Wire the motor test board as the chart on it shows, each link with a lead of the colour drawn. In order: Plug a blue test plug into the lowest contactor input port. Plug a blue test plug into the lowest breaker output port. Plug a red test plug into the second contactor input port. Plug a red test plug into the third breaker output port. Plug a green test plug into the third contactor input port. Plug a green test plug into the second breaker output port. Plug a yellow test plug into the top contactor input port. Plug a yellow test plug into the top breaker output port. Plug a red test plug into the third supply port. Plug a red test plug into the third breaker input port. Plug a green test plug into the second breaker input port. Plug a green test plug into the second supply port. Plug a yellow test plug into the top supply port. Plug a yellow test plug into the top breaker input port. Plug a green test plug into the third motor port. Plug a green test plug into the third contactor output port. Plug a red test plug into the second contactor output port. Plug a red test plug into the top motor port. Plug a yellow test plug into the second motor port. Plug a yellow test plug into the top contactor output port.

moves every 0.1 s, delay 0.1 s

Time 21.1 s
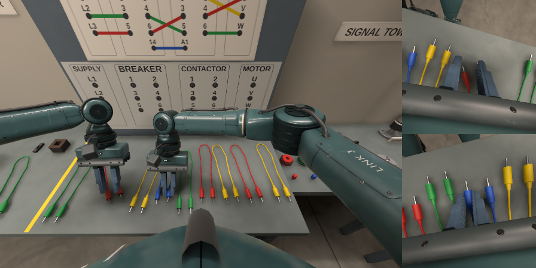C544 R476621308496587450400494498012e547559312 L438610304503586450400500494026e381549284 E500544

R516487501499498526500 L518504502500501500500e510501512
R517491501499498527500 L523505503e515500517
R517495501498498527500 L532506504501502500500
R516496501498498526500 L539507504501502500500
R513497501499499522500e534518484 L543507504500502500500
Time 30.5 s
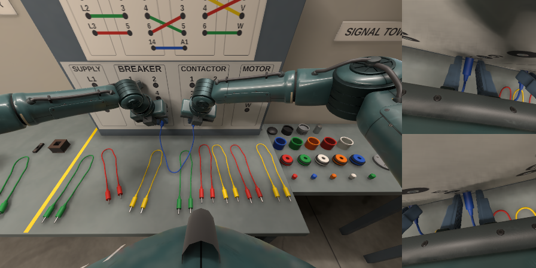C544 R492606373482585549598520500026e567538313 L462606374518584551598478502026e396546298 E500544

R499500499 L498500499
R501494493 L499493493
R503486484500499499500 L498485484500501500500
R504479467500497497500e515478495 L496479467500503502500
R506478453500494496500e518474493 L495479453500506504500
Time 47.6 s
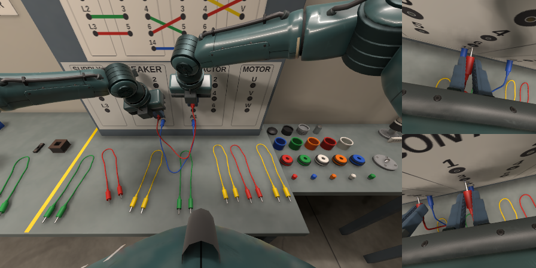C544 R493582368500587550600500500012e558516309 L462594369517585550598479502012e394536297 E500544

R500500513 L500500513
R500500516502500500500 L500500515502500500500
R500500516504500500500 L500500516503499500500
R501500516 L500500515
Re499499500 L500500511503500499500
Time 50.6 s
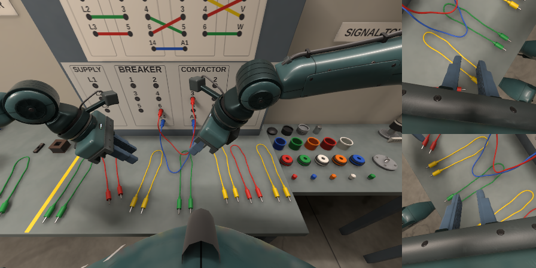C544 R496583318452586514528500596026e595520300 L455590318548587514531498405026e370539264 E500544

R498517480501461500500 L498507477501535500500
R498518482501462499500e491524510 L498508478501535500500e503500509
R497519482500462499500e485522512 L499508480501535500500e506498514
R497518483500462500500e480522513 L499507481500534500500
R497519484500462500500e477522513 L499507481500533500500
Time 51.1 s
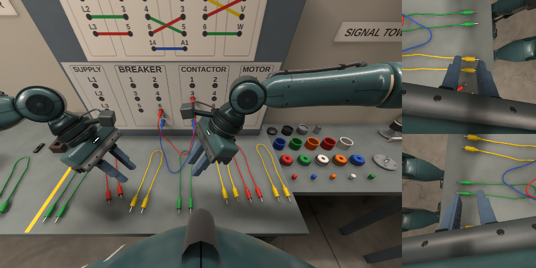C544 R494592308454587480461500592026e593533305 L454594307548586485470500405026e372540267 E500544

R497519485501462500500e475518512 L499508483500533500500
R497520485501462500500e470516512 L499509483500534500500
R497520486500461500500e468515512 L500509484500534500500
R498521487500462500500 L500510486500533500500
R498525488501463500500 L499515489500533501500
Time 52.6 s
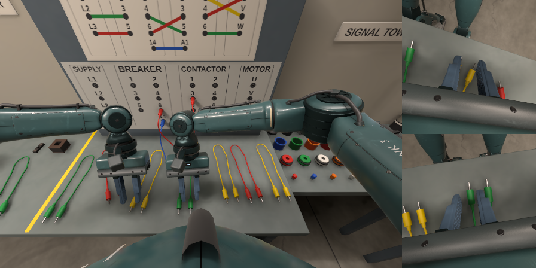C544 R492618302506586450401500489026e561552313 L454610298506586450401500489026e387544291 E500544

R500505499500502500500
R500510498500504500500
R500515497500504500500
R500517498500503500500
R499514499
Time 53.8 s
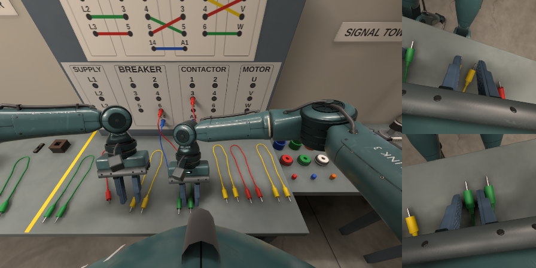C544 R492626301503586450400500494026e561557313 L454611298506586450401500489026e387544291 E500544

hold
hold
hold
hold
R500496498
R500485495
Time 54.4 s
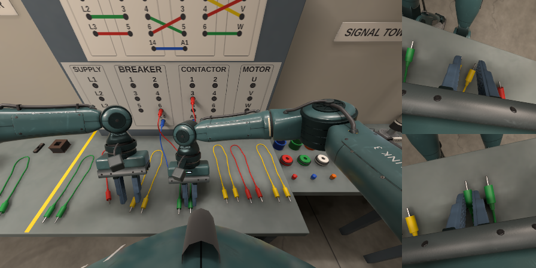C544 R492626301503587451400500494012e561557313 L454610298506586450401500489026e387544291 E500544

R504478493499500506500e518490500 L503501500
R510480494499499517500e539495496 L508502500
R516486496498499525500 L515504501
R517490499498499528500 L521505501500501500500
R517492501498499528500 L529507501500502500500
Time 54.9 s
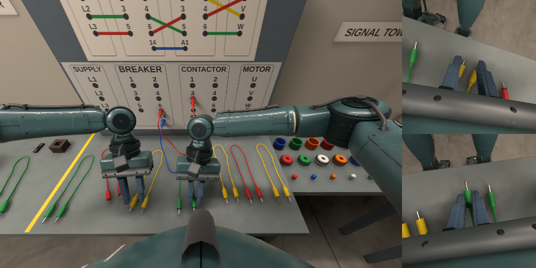C544 R496618299486585449402480493012e576555311 L457611298506586450401500489026e390545293 E500544

R518494501498498529500 L538509501
R517496500498499526500e541519473 L544511502500502500500
R513498500498499521500e529514478 L546512504501502500500
R508498500499499514500 L539510505501502500500
R504500500499499507500 L527507505
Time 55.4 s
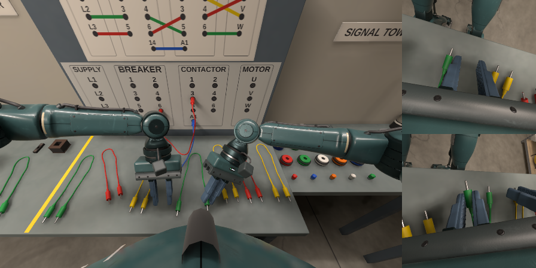C544 R504615299451568446422438493012e599565298 L476616299504586450400500493026e406549304 E500544

L514504503
L505502501
hold
hold
L500502500500504500500
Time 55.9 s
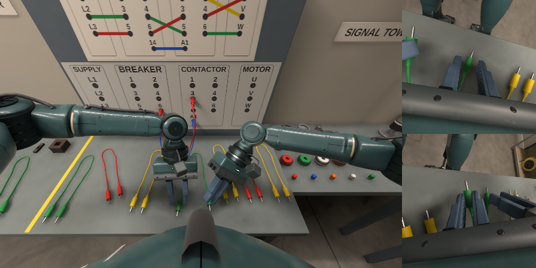C544 R505614299447564445426433493012e601566296 L484618300503587450400500493026e413551308 E500544

L499505499500507500500
L499509498500510500500e511501504
L499512498500510500500
L500514499500507500500
R500500500 L500515499500503500500
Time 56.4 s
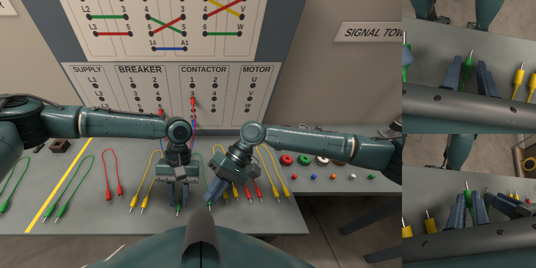C544 R505615299447564445426433493012e601566296 L484622300497587450400500506026e416552309 E500544

L500511500
L500507500
hold
hold
hold
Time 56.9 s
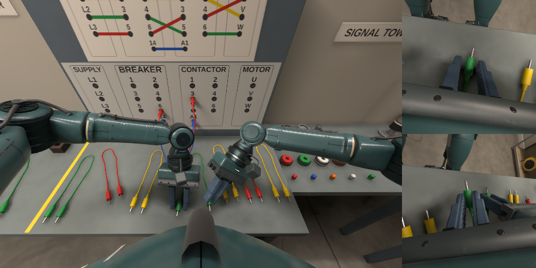C544 R505614299447564445426433493012e601566297 L484626300496587450400500508026e418555309 E500544

L500502500500500500474
hold
hold
hold
hold
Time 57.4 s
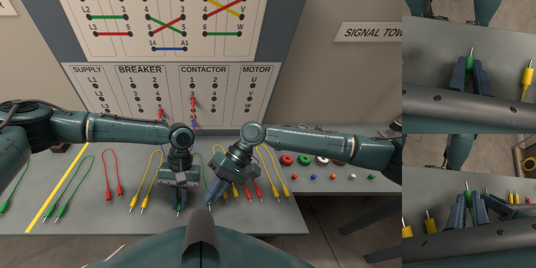C544 R505615299447564445426433493012e601566297 L484626300496587450400500508013e418555309 E500544

hold
R501495500 L499497499
R502486499500501499500 L498487497
R504475498500504496500 L494471495500497500500
R505465496500507491500 L488456494500492500500e476474493
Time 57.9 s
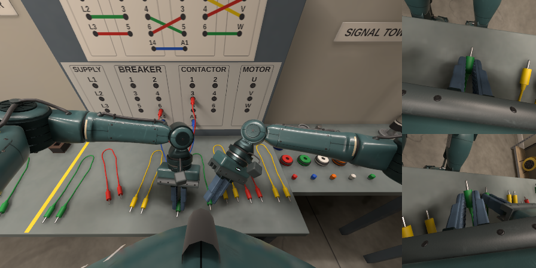C544 R505612299447565445426433493012e602565296 L483624299496587450400500508012e417554309 E500544

R505463496500511486500 L481449494500487500500e467471487
R504465496499515481500e503479503 L475449494500484500500e460472480
R502470498497521479500e500464506 L473453496499479500500e456478474
R500473500495526480500e498458506 L476458499499474500500e459481470
R499475504494530482500 L480463502499470500500e462485468
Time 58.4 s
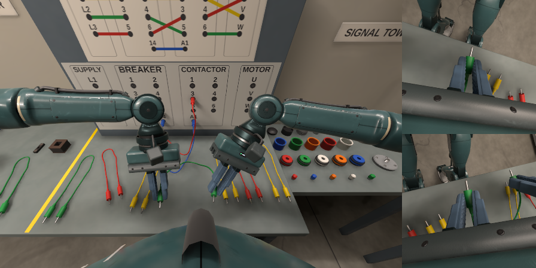C544 R508595297455577456411456513012e604551298 L474600297508587451401501484012e399541301 E500544

R499478505493533485500 L485470504500467500500e466488467
R499481507493535488500 L490476507500464500500e471492468
R498483507492537490500 L494480508500463500500e476494470
R497484508492537492500 L496483510500463500500e477495470
R497486510492537494500 L496485511500463500500e481496472
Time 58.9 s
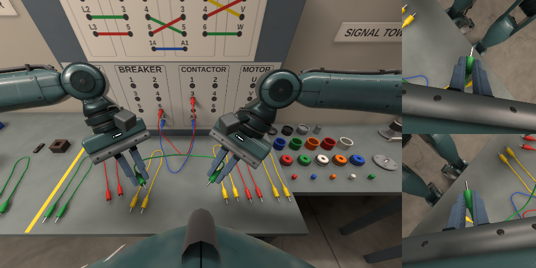C544 R507584299455585473427482566012e605535297 L466585299534587464428500431012e382535284 E500544

R497489512491538496500 L496488513500463500500e484497474
R497491514491538497500 L496490514500463499500e486499475
R497493514490538498500 L496492516500462499500e489499478
R497495515490537499500 L496493517500462500500e491498482
R497498517490538500500 L495494518500462500500e494498486
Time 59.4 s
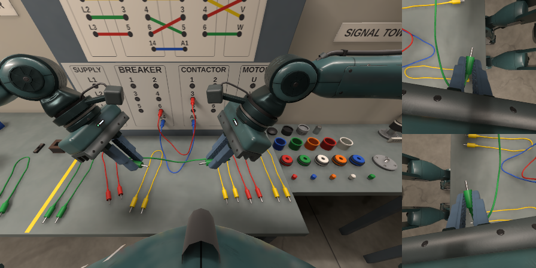C544 R505579306450586492484499599012e606526294 L464579306550586493486500401012e374534270 E500544

R498500519490538501500 L495495519500463500500e495498490
R498502520491537502500 L494497521500463500500e499495496
R498504521491537504500 L494499522500463500500
R498505522491537506500 L494499523500463500500
R498505523491537507500 L495499524500463500500
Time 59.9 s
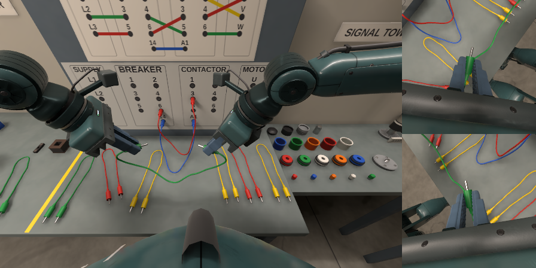C544 R504579315449585512548516586012e605520293 L461576316543587525550500413012e372532267 E500544

R498507525491536509500 L495498526500464500500
R498508528491535512500 L496497529501464500500
R499510532491533515500e500511505 L498496532501466499500e520484527
R500511535492530518500e503517504 L500494536501469499500e524481528
R500513538493527521500 L502493538500473500500e526483529
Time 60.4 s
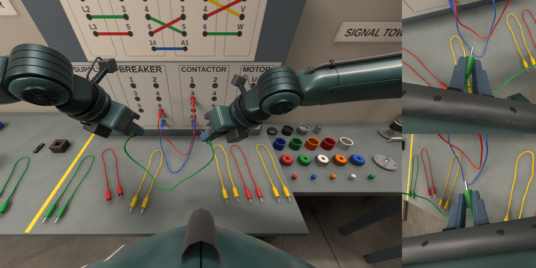C544 R503583329448579531583539539012e603522295 L459576330520587546592500460012e379526277 E500544

R500514542495523523500 L504493541500477500500
R499514547497519522500 L505498544500481500500
R497515551498514519500 L505505545501486500500
R489514548499510513500e486527513 L505513542501491500500
R479511538e475515518 L503520536
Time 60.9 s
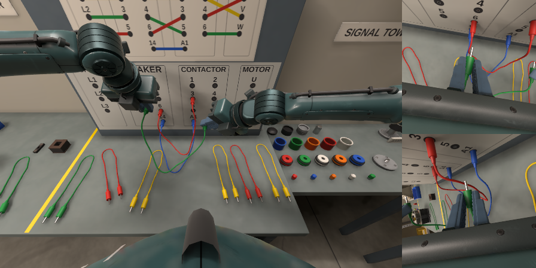C544 R502590352436561547571571504012e604539298 L461574352501587550600500497012e393521292 E500544

R475507523e474507517 L501519526
R479504511e480504512 L500514516
R488501503e489503507 L500505507
R495500500e496502502 L501502502500500500500
Re499501501
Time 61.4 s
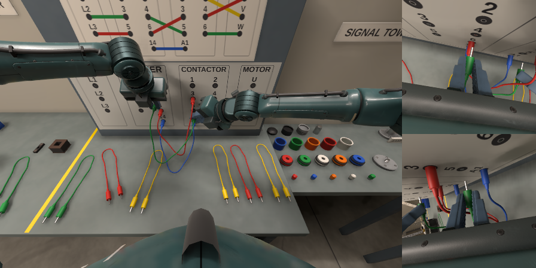C544 R492594363435558549567574501012e594543305 L462581364499586550600500501012e399525298 E500544

hold
hold
R500500505 L500500504499500500500
R500500510 L501501509499499500500
R500499512 L501501511
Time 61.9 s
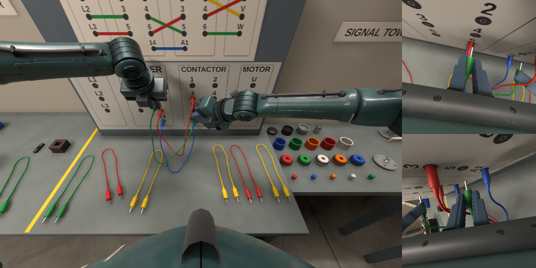C544 R492594364435558549567574501012e593543305 L462581365499587550600500501012e399525298 E500544

R500499511 L500500511
R499499510 L500499511
R500500510e494494503 L500500511e505499503
R501501512e493493503 L500500512e505499503
R501499514e493494503 L499500513e507498504
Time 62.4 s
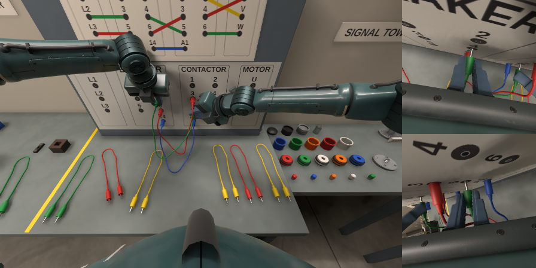C544 R492594369435558549567574500013e590541307 L462582370499587549600500502012e402526300 E500544

R501499516502502500500e493499503 L499500515502500500500e506501504
R501499517503503500500 L499500516504500500500
R501499516 L499500514
L499500512
hold
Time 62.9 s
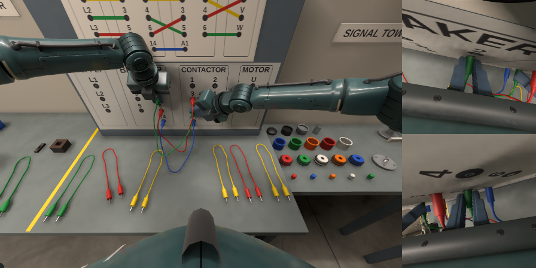C544 R492594373436559550568574500012e588540309 L462582375499587549600500502012e405526303 E500544

R501499512502502501500
R501499513 L499500511
R501499514 L499500507502500500500
R501499516 L499500503501500500500
R501499516503503500500 L499500502
L500500502
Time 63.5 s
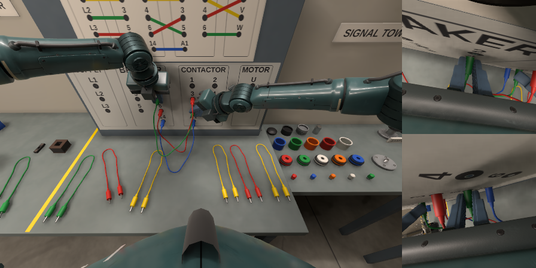C544 R491594373435558549567574500012e588539308 L462582374499587549600501502012e404526302 E500544

hold
hold
R501499509502502501500
R501499504501500501510 L500500502500500499514
R501499502500500500509
hold
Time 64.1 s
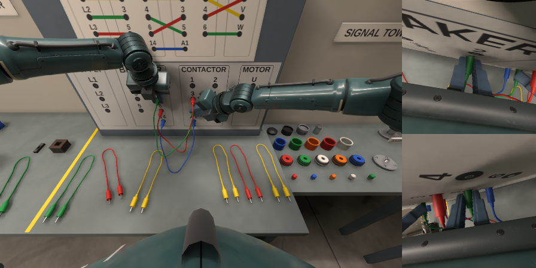C544 R492593373435558549567574501018e589539307 L462582373499587549600500502013e404526301 E500544

hold
R501500499 L501500499
R506495493500500499500 L500494493
R511489484500499497500 L499486484500501501500
R515482468501497491500 L497479467500503501500
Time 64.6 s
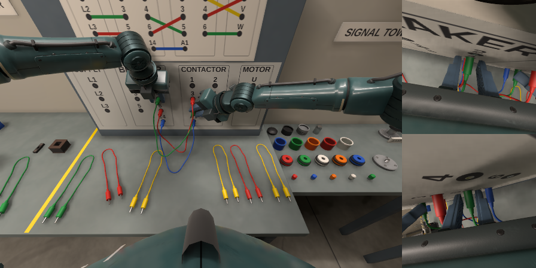C544 R493593371436559549568574500021e590539307 L462581373499587549600500502026e403525300 E500544

R516480454501494485500e518469486 L496479453500506500500e475487477
R514483448502489480500e513463486 L496486447500511500500
R512489447502483478500e508465487 L498494446500517500500
R512496451504477479500e506473488 L502501451499524500500
R513501455505471480505 L506507456499530500500
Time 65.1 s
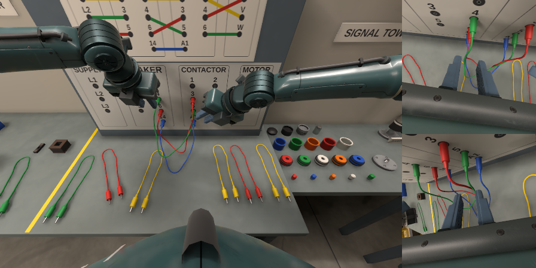C544 R500585350446573543584553514021e598525300 L461572351507586550599500486026e391521290 E500544

R513504461507467482500 L509510461499533500500
R512506464508465484500 L510512464499534500500
R512507468509464487500 L511513467499535500500
R511508470509464490500 L512513469499536500500
R512510472509463492500e513508492 L513513470499537500500
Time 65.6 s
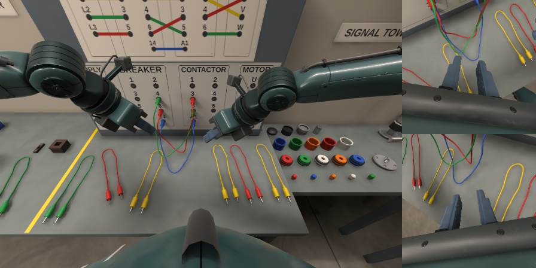C544 R507587330451584524572523566026e603520295 L465577331533587538576500435026e379528279 E500544

R512510474509462494500 L513513472499536500500
R512511476508460496500 L513513473500536500500
R511511478507460497500 L514514474500536500500e502506506
R511512480506460499500 L514514475500536500500e507503511
R511512481505460500500 L513513477500535500500e510505515
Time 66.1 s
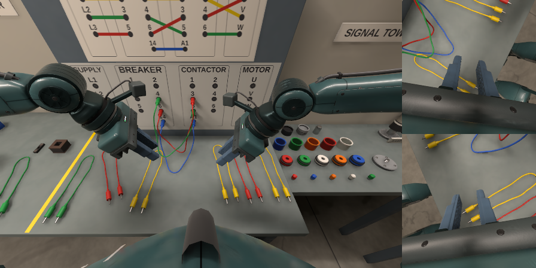C544 R513592316450586502514506599026e610528291 L472584316549587510521500402026e378533278 E500544

R512513481504459500500 L513513478500535500500
R511513483503459500500e495512507 L514513479500535500500
R511514484501459500500 L514513480500534500500
R511514485501459500500 L513514481500534500500
R511514485500459500500 L513514482500534500500
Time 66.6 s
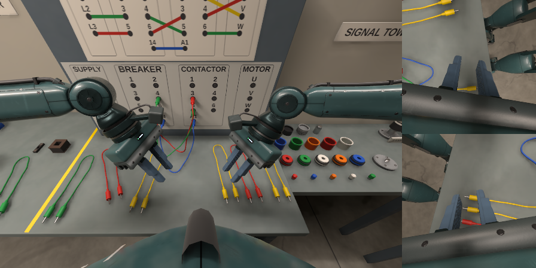C544 R519598307458587473446500584026e610535293 L479590305546586480460500408026e385537288 E500544

R511515486500459500500e482509516 L513514483500534500500e528506526
R511516487500459500500e479506516 L513516484500534501500e531505527
R511518488501460500500e478506516 L512518486500534501500e533507525
R509523490501461500500e476509516 L510522492500533500500e535512523
R507526495500463500500e475511516 L508525499500532500500
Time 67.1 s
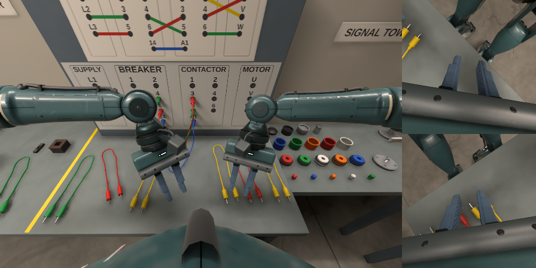C544 R525606300487587452403500526026e600540301 L486598296526586457415500448026e400541301 E500544

R505527510500472500500 L504527505500525500500
R502523523500483500500 L502523509500516500500
R501515524501492500500 L500515508501507500500
R500507518 L499507503
R500502510
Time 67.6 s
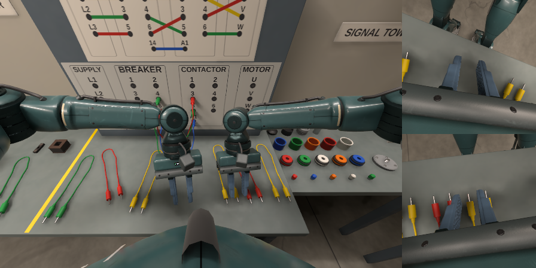C544 R527618306508586450401500484026e589546307 L488610298508586450401500483026e413548308 E500544

L500500500500500500500
hold
hold
R501505502500501500500
R501511504500502500500
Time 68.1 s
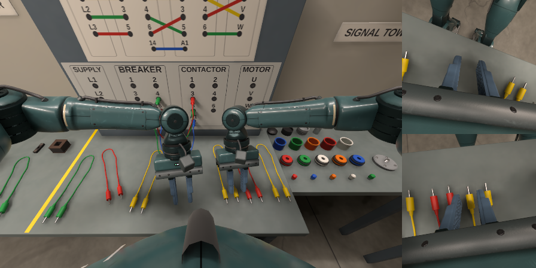C544 R527618308508587451401500483026e588547307 L488610298508587451401500484026e413548308 E500544

R501516504500502500500
R500517502500502500500e497505501
R500514501e497503501
R500509500e497504501
hold
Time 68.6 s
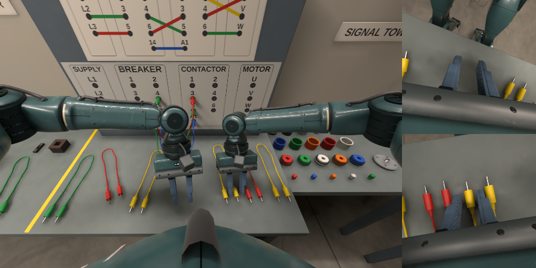C544 R527625310506587451401500486026e587550308 L488610298508587451401500483026e413548308 E500544

R500502500
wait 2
R500501499500500500500
R500501499500500500473
R500500499
L500500500
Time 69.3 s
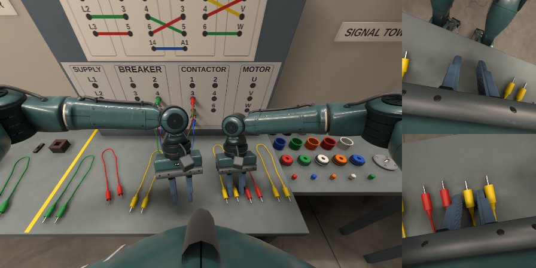C544 R527626310507587451401500486020e587550308 L488610298508587451401500483026e413548308 E500544

hold
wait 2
R501499500
R502490501500500503500 L502501500
R505480502499500508500 L504501501
R510478503498500517500 L510502501
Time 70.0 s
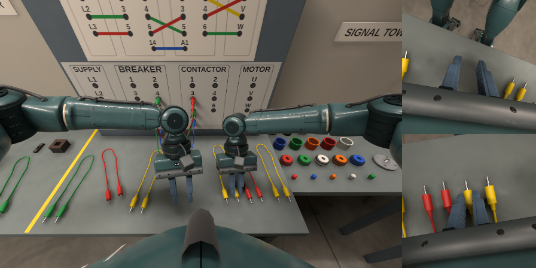C544 R527624310506587450401499486012e588550307 L488610298508587451401500483026e413548308 E500544

R515482503496500525500 L516504501
R518488503495500530500e544509470 L526507501500501500500
R519491504496500531500 L534509502e534504510
R519494504496500530500 L545511501500501500500
R517496503497500527500 L552513503501501500500
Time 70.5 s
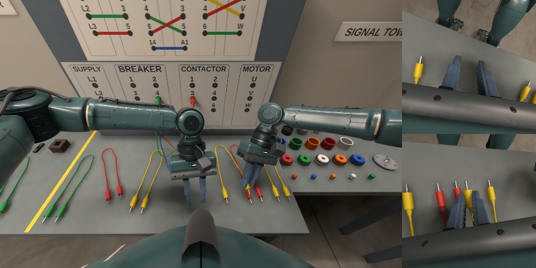C544 R535615311470578445411457488012e607552295 L499613299508586450401500484026e423550311 E500544

R511498502498500518500 L547512511501502499500
R505499501499500509500 L534508521
L518505524e525502500
L507503519
L501501511
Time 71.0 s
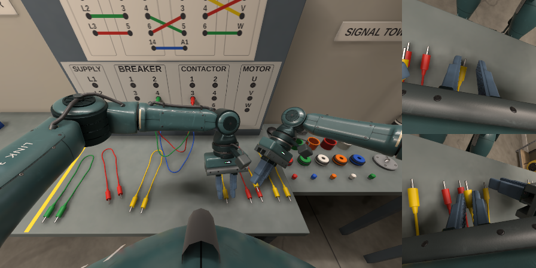C544 R539614312449564443427433490012e614557288 L518618306507586450401500486026e445554313 E500544

hold
hold
hold
L500505501500502500500
L501511502500503501500
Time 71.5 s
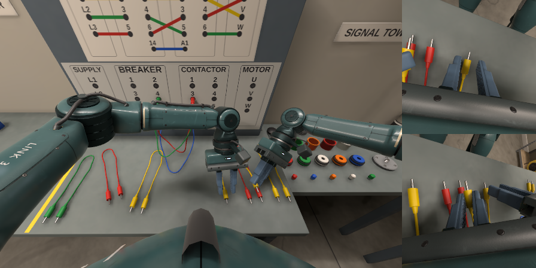C544 R539615312449564443426433490012e613557288 L519619308507587451401501486026e446554313 E500544

L501516502500503501500
L501517502500502500500
L500514500
L500510500
hold
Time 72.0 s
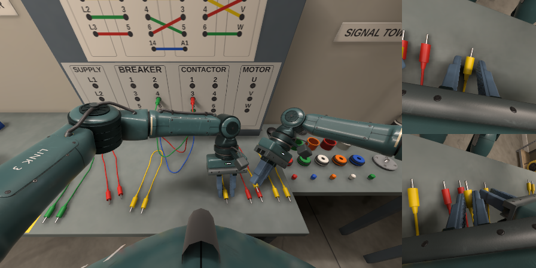C544 R539615312449564443426433490012e613557288 L519626309505587450400500490026e449559312 E500544

hold
hold
L500502500500500500474
hold
hold
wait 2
